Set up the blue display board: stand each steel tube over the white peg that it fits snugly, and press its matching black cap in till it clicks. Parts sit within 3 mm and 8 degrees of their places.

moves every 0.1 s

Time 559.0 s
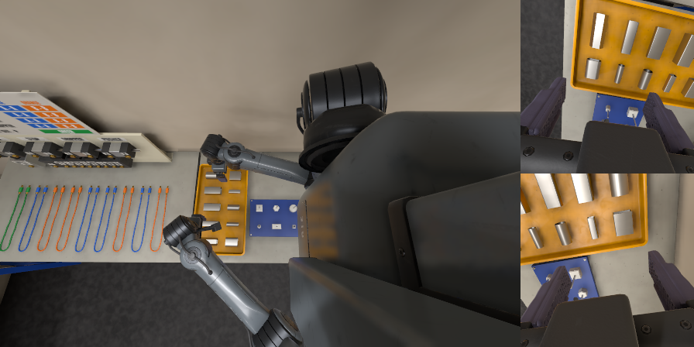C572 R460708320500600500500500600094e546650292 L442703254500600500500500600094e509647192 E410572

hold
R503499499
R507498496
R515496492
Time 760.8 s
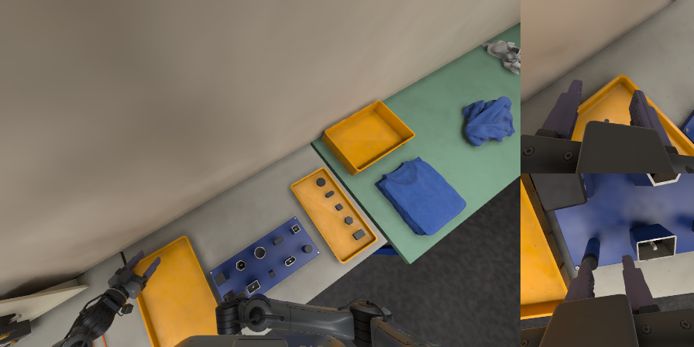C569 R483718212500600501585499553036e573652209 L401703247524562575595500470059e366589174 E500569

R542500525500500500500
R546500528
R547500529
R547501529
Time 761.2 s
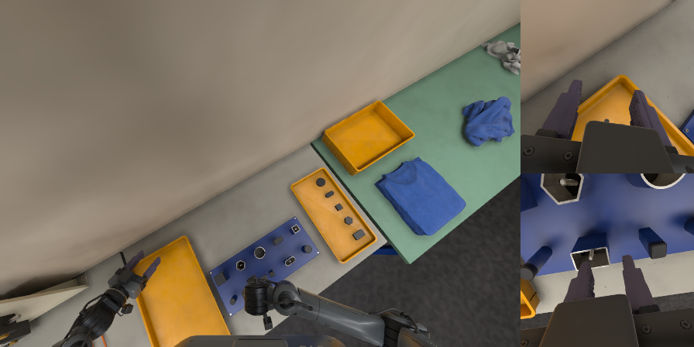C569 R503717224500600500585500553036e589648203 L401703247524562575595500470059e366589174 E500569

R547501528
R546500528500501500500e513491472
R546500529e504493470
R547500530e497494470
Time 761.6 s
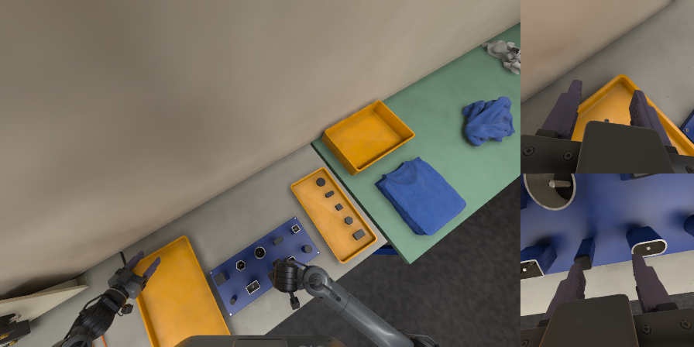C569 R524717237500600500585500553064e596644190 L401703247524562575595500470059e366589174 E500569

R548500530e489496472
R548500530e480499477
R548500530
R548500530
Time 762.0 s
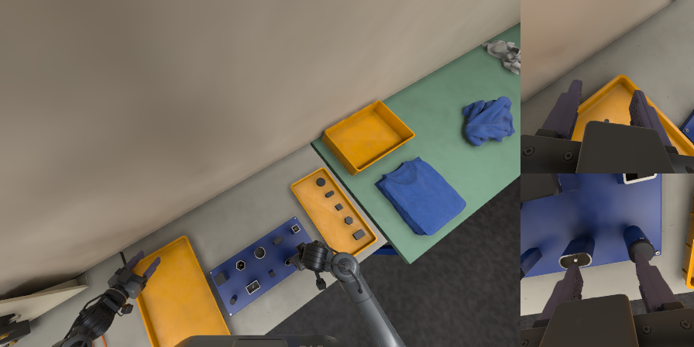C569 R542717249500600500585500553064e587643178 L401703247524562575595500470059e366589174 E500569

R548500530
R548500530
R547499530
R547499531500501499500
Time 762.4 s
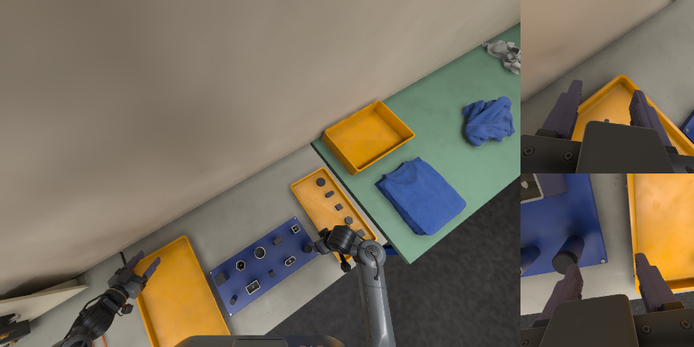C569 R566717263500600500585500553064e571648183 L401703247524562575595500470059e366589174 E500569

R547499531e481510536
R547499531e489508537
R546500530e502505537
R545505530e522502533
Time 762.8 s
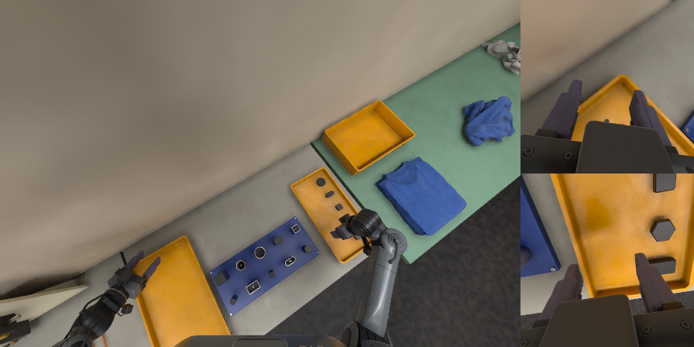C569 R587718275500600500585501552064e565651199 L401702247524562575595500470059e366589174 E500569

R542512528
R533520522
R523524516
R513521509
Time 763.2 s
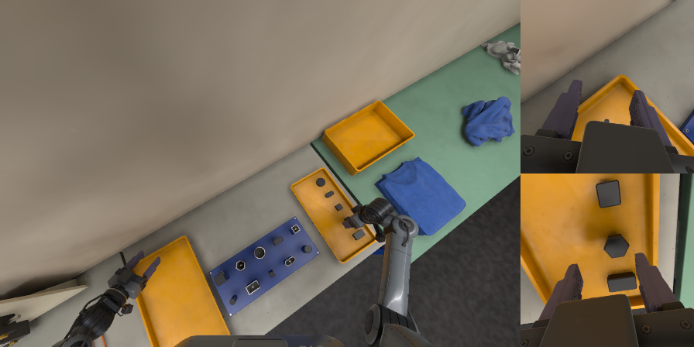C569 R602726285500600499585500552064e583650208 L402703247524562575595500470059e366589174 E500569

R505514504
R501507501
hold
hold
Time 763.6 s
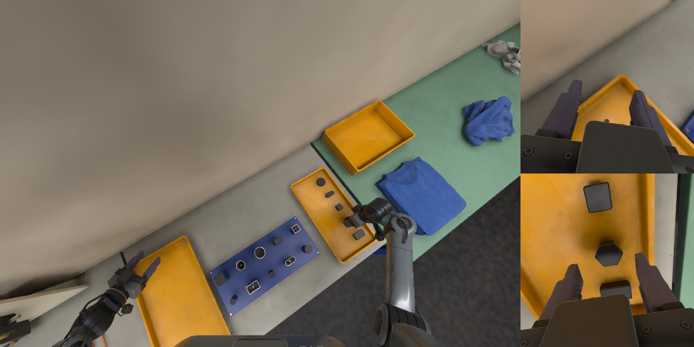C569 R603730286500600500585500552064e587649208 L401703247524562575595500470059e366589174 E500569

hold
R500506502500501500489
R501513503500502501500
R501516502
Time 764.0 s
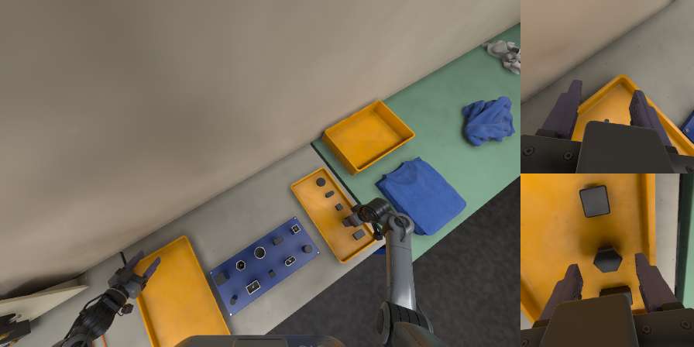C569 R604734287499600500586501550064e588648209 L401703248524562575595500470059e366589174 E500569

R500517500
R500513500
R500508500
R500504500
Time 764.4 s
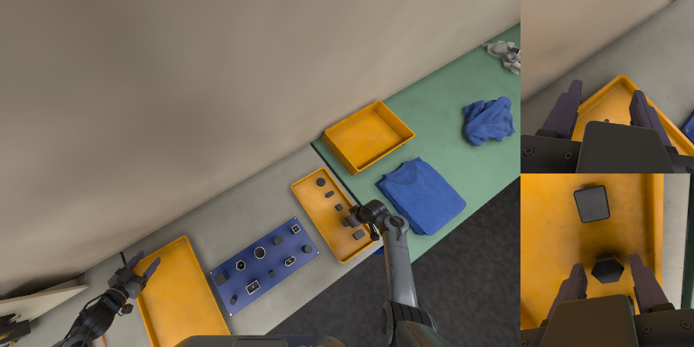C569 R604739287499600500586501550053e590648210 L401703247524562575595500470059e366589174 E500569

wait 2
R500500500500500500460
R500500500500500500460
R500500500500500500460
hold
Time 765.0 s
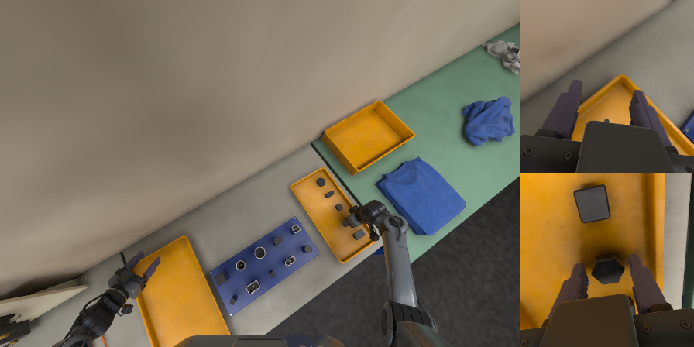C569 R604739287500600500586500550051e590648210 L401703247524562575595500470059e366589174 E500569

R500500500500500500460
R500500500500500500461
hold
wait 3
R500493500
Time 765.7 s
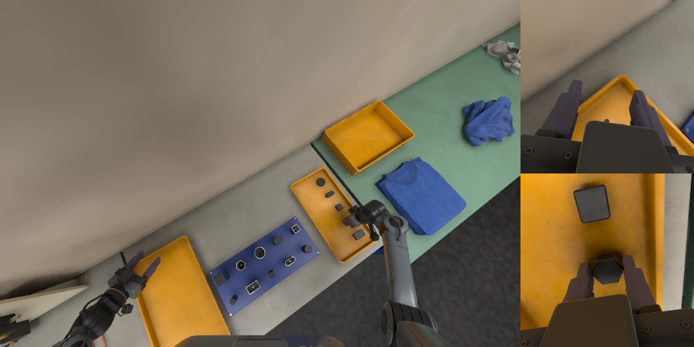C569 R604739287500600500586501551038e590648210 L401703247524562575595500470059e366589174 E500569

R499485500
R496474500
R492464498
R486458495
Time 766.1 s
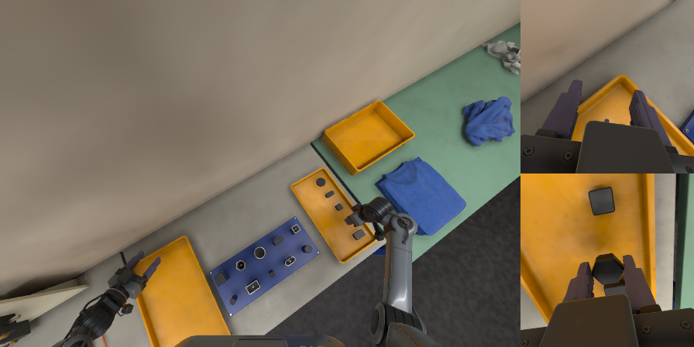C569 R602727287500600501586500551038e585649208 L402703247524562575595500470059e366589174 E500569

R480457493e439509507
R473462490499499500500e428505507
R465470486e434500497
R459481483e455497483
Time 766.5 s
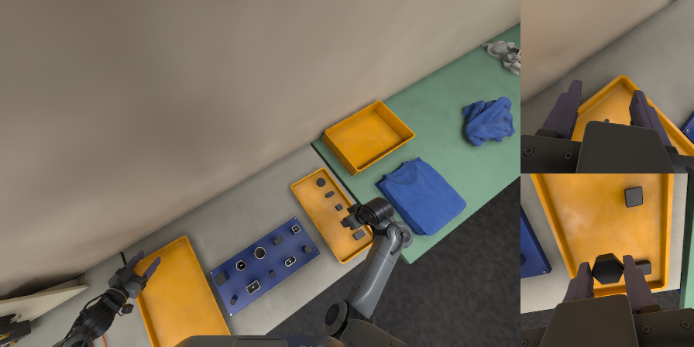C569 R588710281499600500586500551038e557652209 L401703248524562575595500470059e366589174 E500569

R455491481e474496473
R452497481e488496468
R451500481e496496468
R450501481e504496469
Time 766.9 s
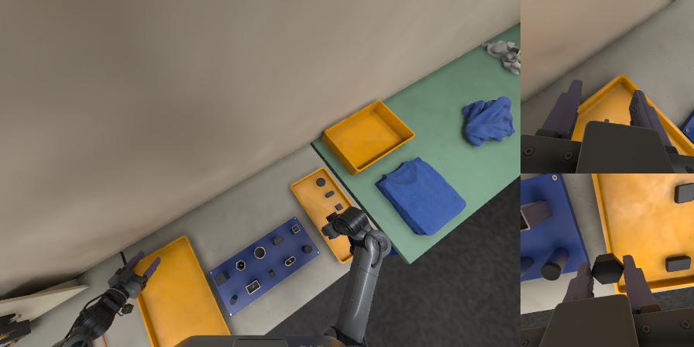C569 R567708273500600500586500551038e550650195 L401703247524562575595500470059e366589174 E500569

R450501482e511497473
R450501482e516497477
R450501482e520498483
R450501481e522499489
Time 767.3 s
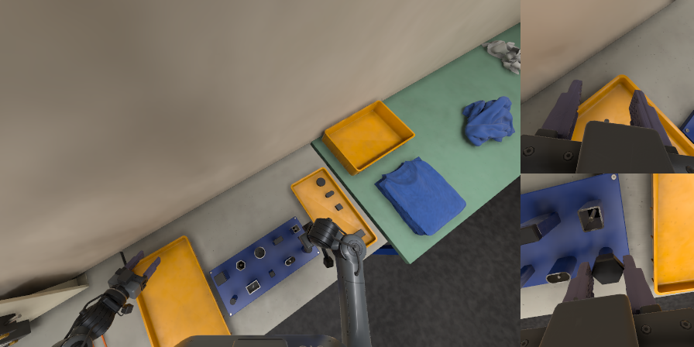C569 R545709264500600500586500551038e558648184 L401703247524562575595500470059e366589174 E500569

R450501481500499501500e522500496
R450500481
R450500482
R450501482
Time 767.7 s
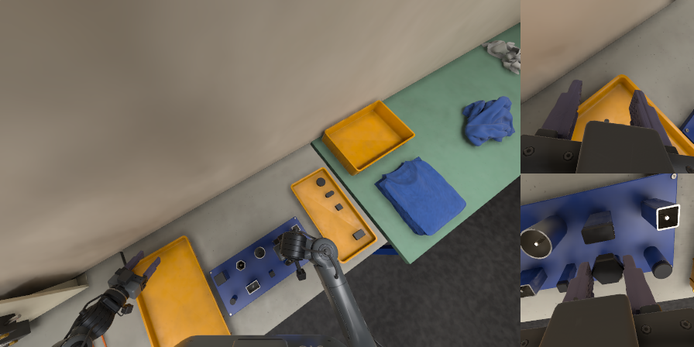C569 R523708255500600500585500552038e568649185 L401703247524562575595500470059e366589174 E500569

R451501481
R451501481
R451501482
R453500484
